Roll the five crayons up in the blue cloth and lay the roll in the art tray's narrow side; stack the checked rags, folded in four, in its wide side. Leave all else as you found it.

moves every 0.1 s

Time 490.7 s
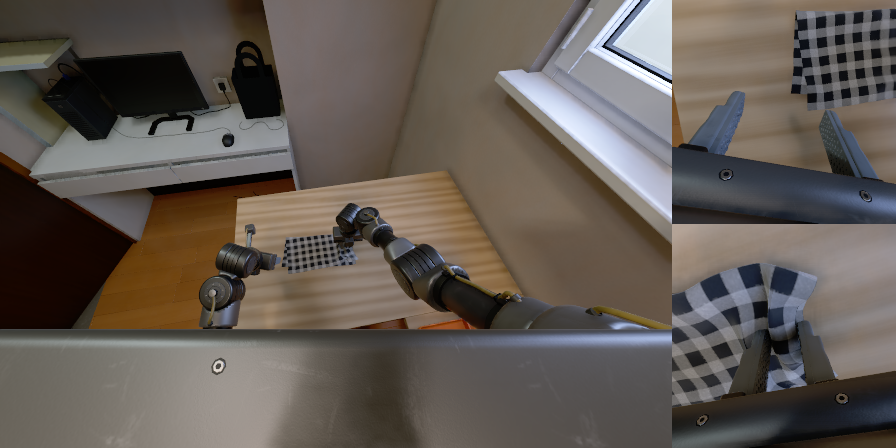C558 R511709355499600500600501508026e548621297 L442676328503591542598505482070e435642230 E500558

hold
hold
hold
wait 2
R500502499499501501497
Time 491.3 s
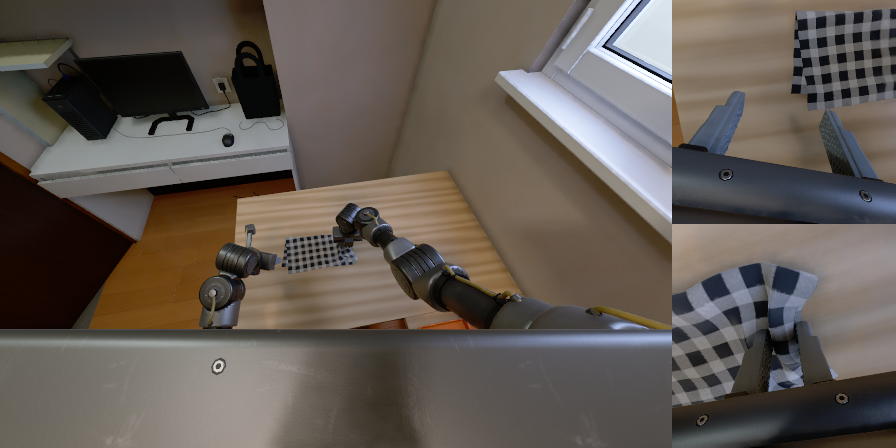C558 R511709355499600500600502508024e548621297 L442676328503591542598505482070e435642230 E500558

R499502499
R499502499500500500497
R498502499
R498502499500500500496
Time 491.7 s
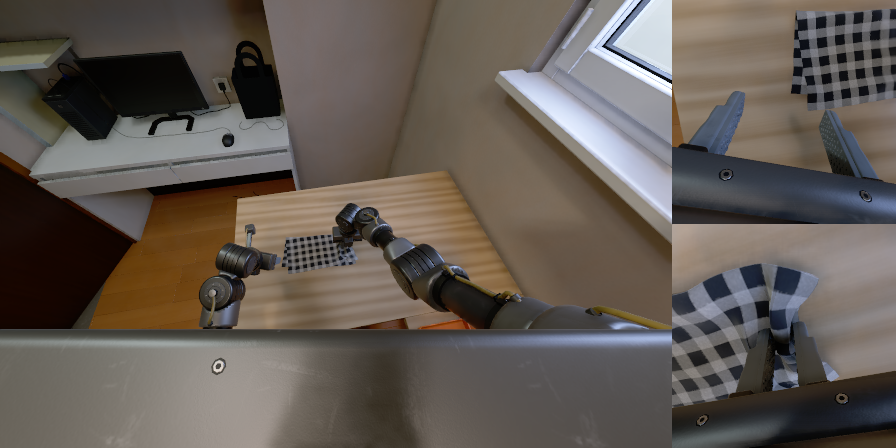C558 R511709355498600500600502508018e547621296 L442676328503591542598505482070e435642230 E500558

R497502499
R497501499500500501497
R497501499
R498502500500500501497
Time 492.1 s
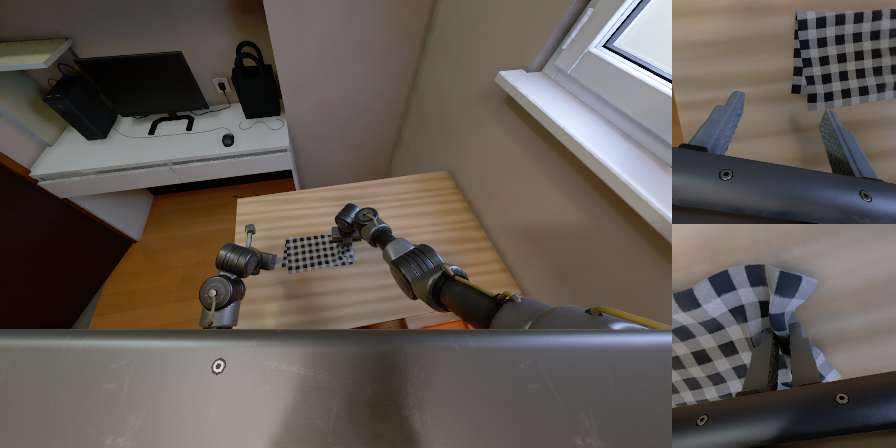C558 R510709355498600500600502508012e547621296 L442676328503591542598505482070e435642230 E500558

R497502500
R497501499499500500497
R497502499
R497502500500500500503
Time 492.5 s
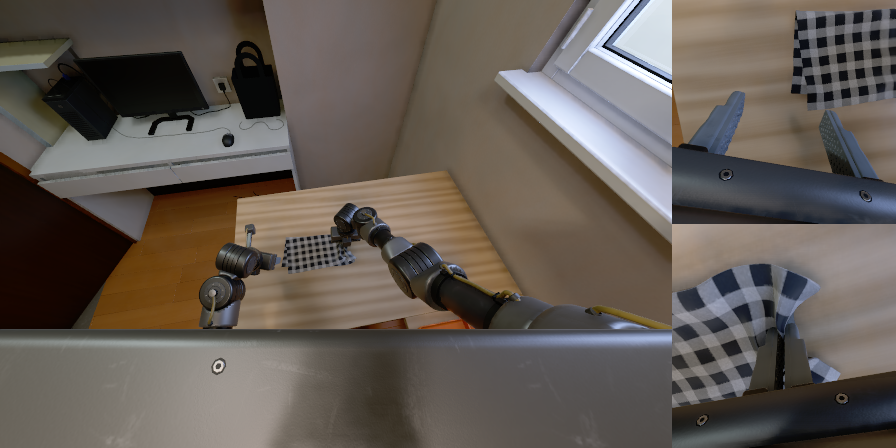C558 R509709355498600499600502508004e546620297 L442676328503591542598505482070e435642230 E500558

hold
hold
hold
R499502499499500501497
hold
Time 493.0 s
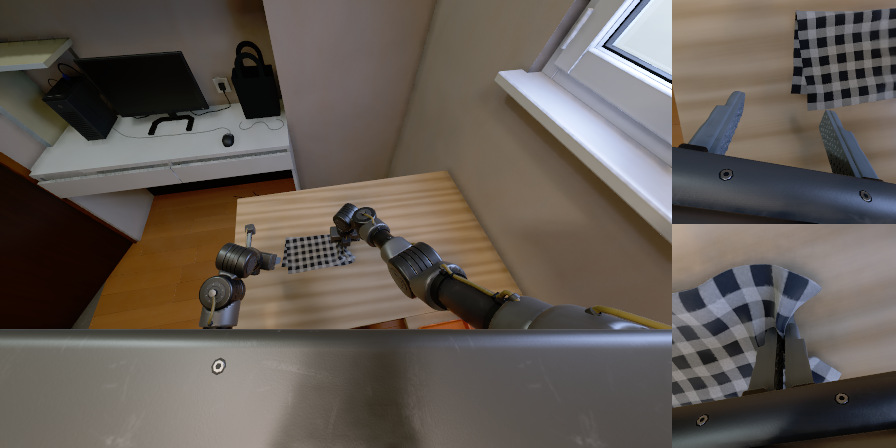C558 R508709355497600499600503508004e546620297 L442676328503591542598505482070e435642230 E500558

R499502499500500500500
R499502499500500500506
hold
hold
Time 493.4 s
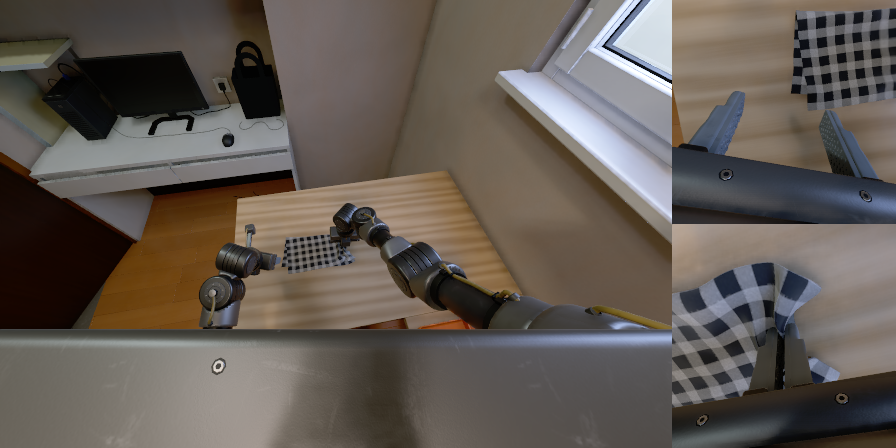C558 R508709355497600499600503508004e546620297 L442676328503591542598505482070e435642230 E500558

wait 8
R499501499
hold
hold
hold
hold
R500499499
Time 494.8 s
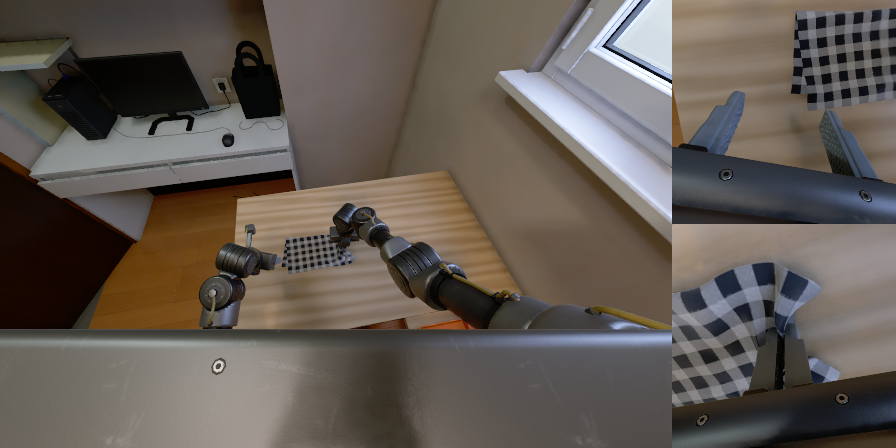C558 R508709355497600499600503508004e546620297 L442676328503591542598505482070e435642230 E500558

R500497499
R501495500500500499500
R500494501
R500493500
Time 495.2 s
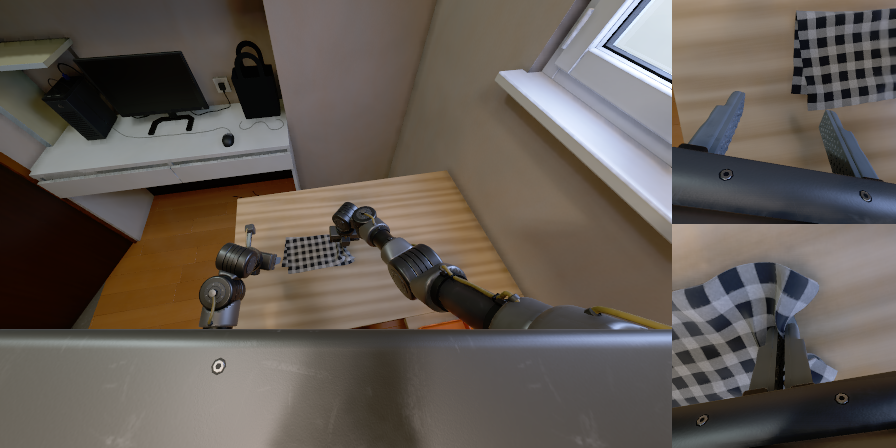C558 R508707355498600499600502508004e546621296 L442676328503591542598505482070e435642230 E500558

R500491500501500500500
R500489500502500500500
R500486499502500500500
R500483499502500501500
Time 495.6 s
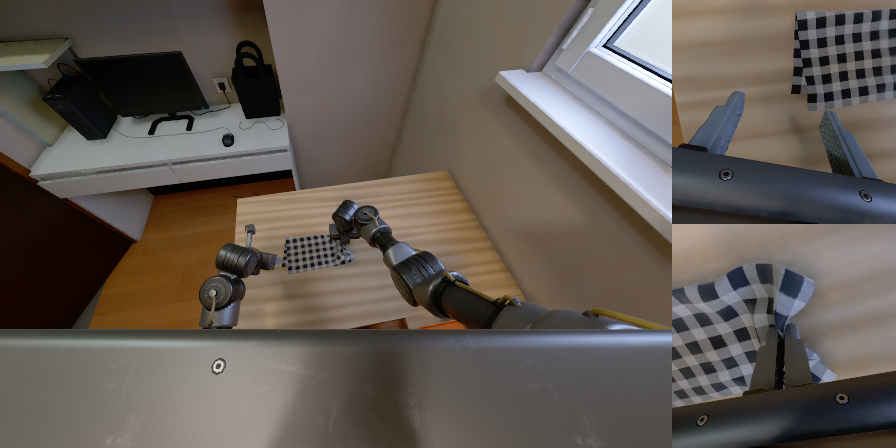C558 R508702354498600502600502508004e548623293 L442676328503591542598505482070e435642230 E500558

R500482499502500501500
R500482499503501500500
R499483499503500500500
R499484499502500501500
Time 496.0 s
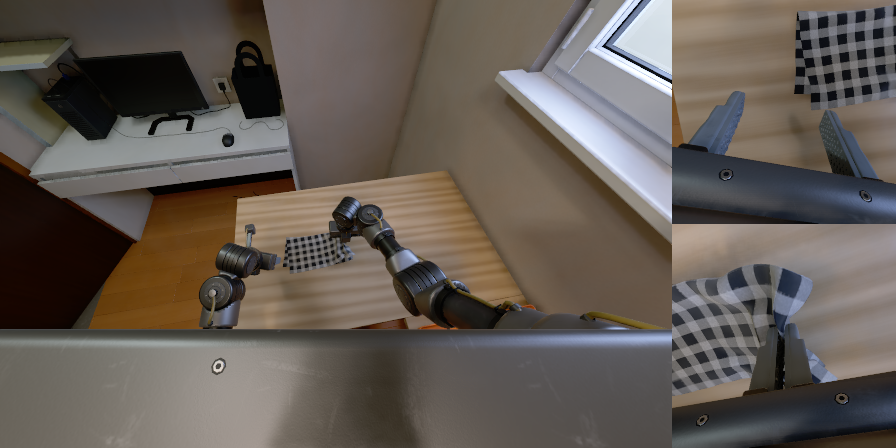C558 R508695354497600505600502508004e549627289 L442676328503591542598505482070e435642230 E500558

R500488500502500501500
R500492499
R500496500501500500500
hold
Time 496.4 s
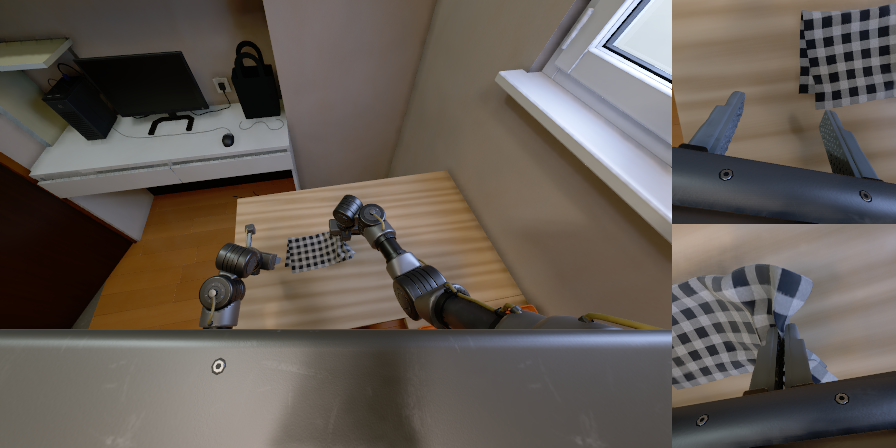C558 R508691354496600507600503508004e549628286 L442676328503591542598505482070e435642230 E500558

hold
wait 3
Re498502496
Re496503493
Re495504492
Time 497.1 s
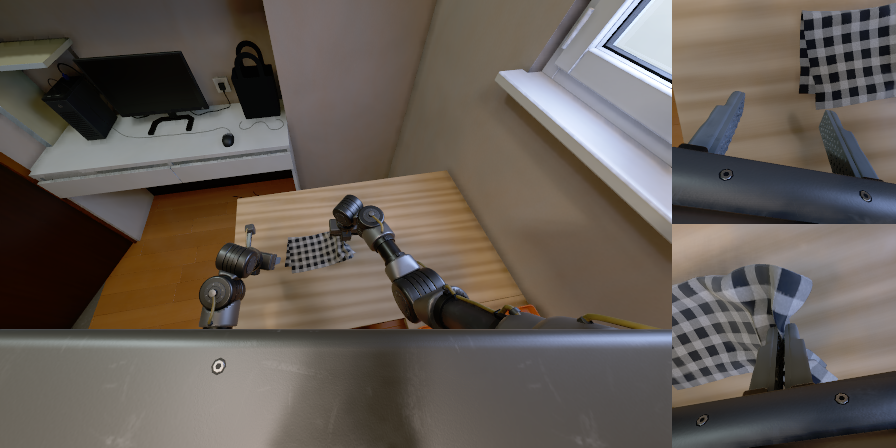C558 R508692354496600507600503508004e548629285 L442676328503591542598505482070e435642230 E500558

R501499500501500500500
R505495499502502500500
R511490499503503501500
R518483498503504501500
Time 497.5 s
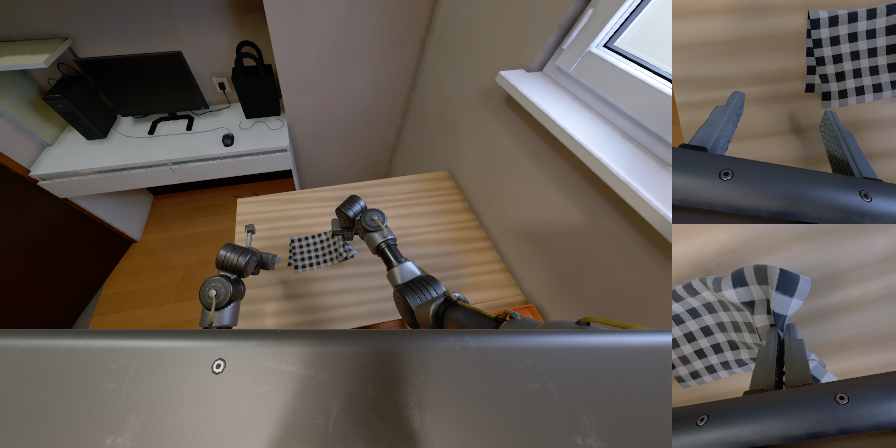C558 R511689354496599510600504505004e549631282 L442676328503591542598505482070e435642230 E500558

R525477497504504502500
R530473496505505502500
R533470497505505501500
R534468498505505501500
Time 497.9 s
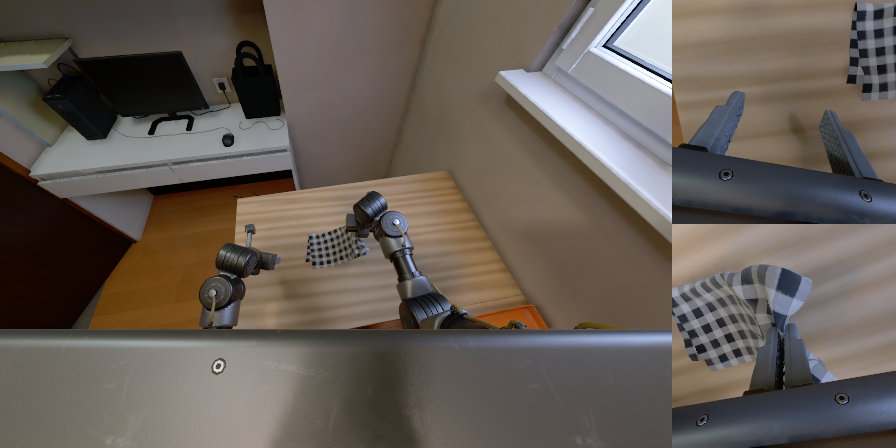C558 R523677353494598518600506499004e552635273 L442675328503591542598505482070e435642230 E500558

R534469500505505502500
R533472501505506502500e502505487
R530474502505507501500
R527477504505508501500
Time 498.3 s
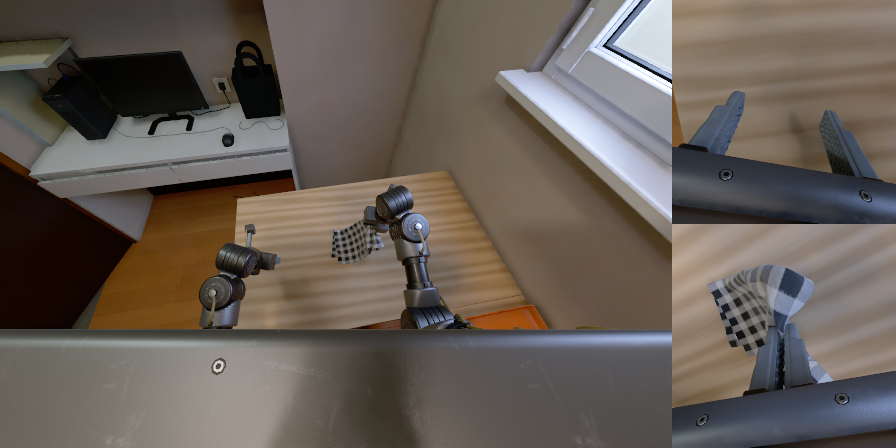C558 R536666353493597525599509491004e553637268 L442675328503591542598505482070e435642230 E500558

R525479505505509502500
R525479506506510503500
R524479506506511503500
R524479505506511502500 L500500500
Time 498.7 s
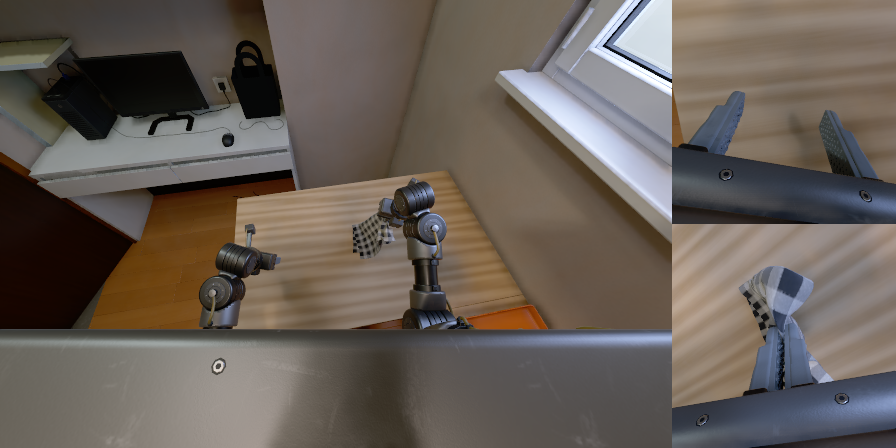C558 R546657355493594534596515478004e553637267 L442675328503591542598505482070e435642230 E500558

R524479505506511502500
R524481506506511502500
R525482506506511503500
R525484506506511503500
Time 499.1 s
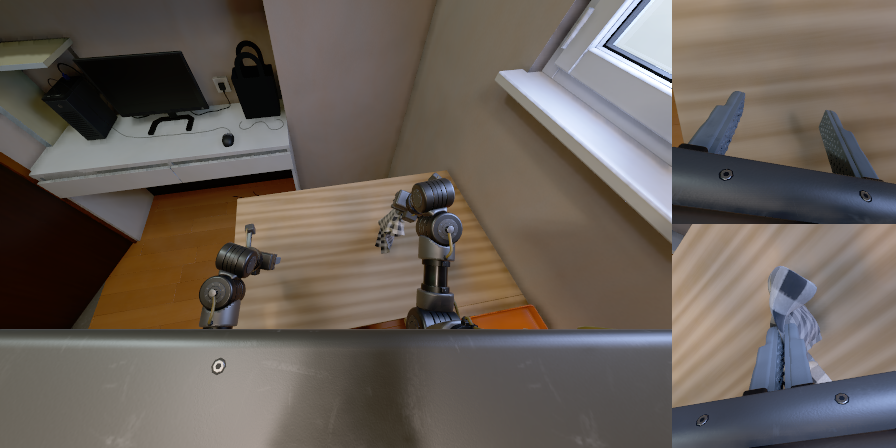C558 R556650357496591542591520465004e555638267 L442675328503591542598505482070e435642230 E500558

R526486506506511503500
R526488506506511502500
R527490507506512502500
R527493507504512503500
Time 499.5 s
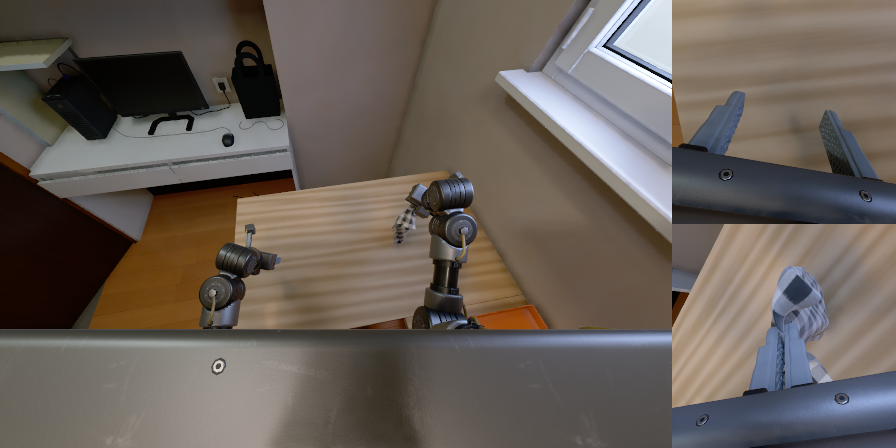C558 R565645360500587549585526454004e559638267 L442675328503591542598505482070e435642230 E500558

R528495507503512504500
R528496507502512504500
R528496508502513503500
R529496508502513503500
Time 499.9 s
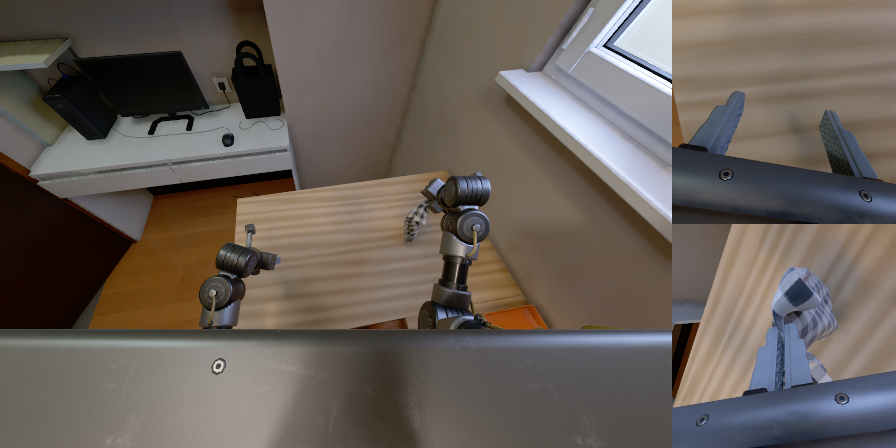C558 R578643363505585552573533440004e563637269 L442675328503591542598505482070e435642230 E500558

R530496508502513503500
R530496508502513503500
R529497509502512503500
R529497509502512504500
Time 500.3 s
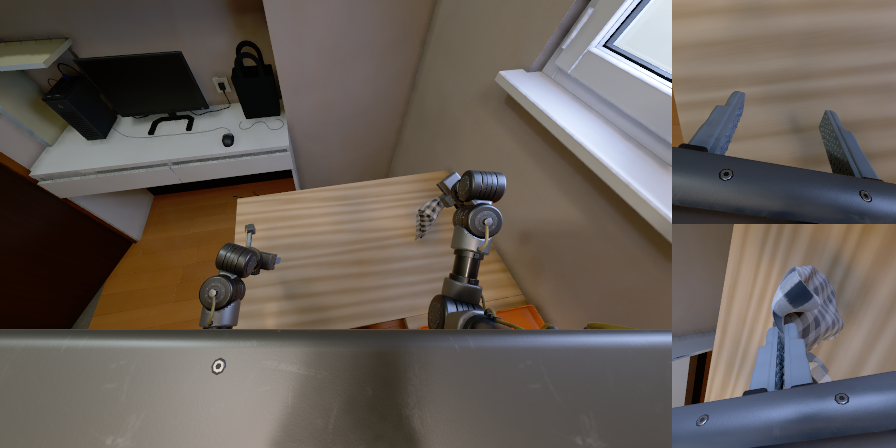C558 R590642367509584553560538429004e569636272 L442675328503591542598505482070e435642230 E500558

R531498508502513504500
R532499507501513503500
R534499507501512504500
R537499507502511507500
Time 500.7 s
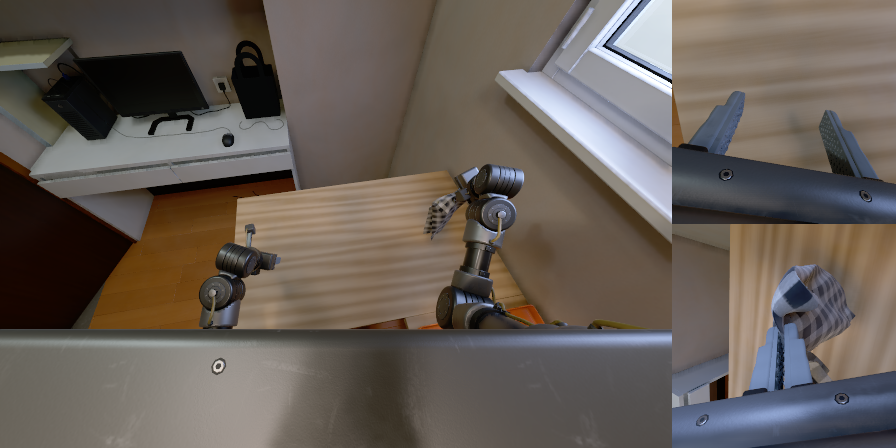C558 R603642370513584552544542421003e574634276 L442675328503591542598505482070e435642230 E500558

R537500507502510509500
R538500507502510509500
R536500507502510509500
R530501505502509508500
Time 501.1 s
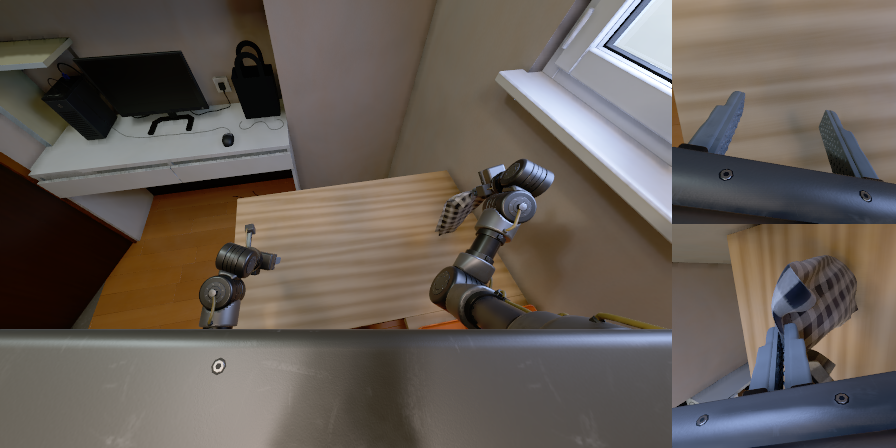C558 R618642372509584553527550417003e572630286 L442676328503591542598505482070e435642230 E500558

R520501503502506506500
R509500501501503503500
hold
hold
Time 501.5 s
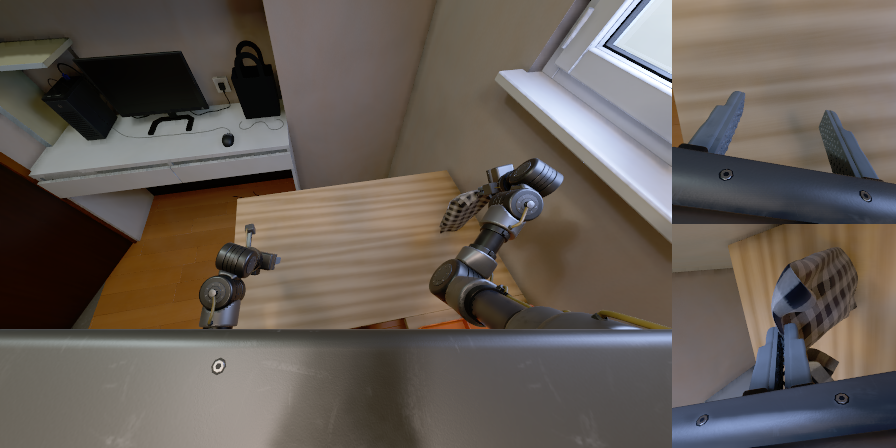C558 R622642373508584554521551417003e572628289 L442675328503591542598505482070e435642230 E500558

hold
hold
R501500500
hold
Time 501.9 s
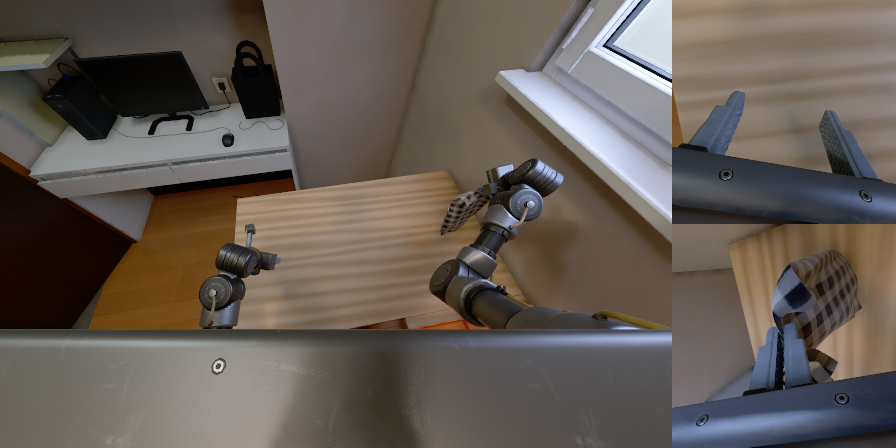C558 R622642373508584554521551417003e572628289 L442675328503591542598505482070e435642230 E500558

hold
hold
hold
hold
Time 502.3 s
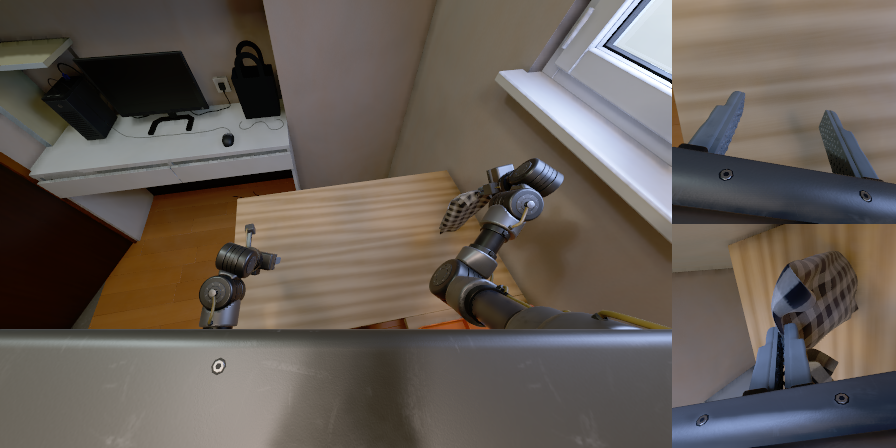C558 R622642373508584554522551417003e572628289 L442675328503591542598505482070e435642230 E500558

hold
hold
hold
hold
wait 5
